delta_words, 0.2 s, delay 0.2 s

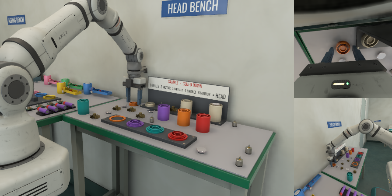R -60 293 1110, -1 100 -1, 79 0 -61, 60. Camera 315, 0 24 97, 100 -2 0

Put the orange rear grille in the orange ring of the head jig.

R right 1 down 2 away 1 tipaway 0 close 40
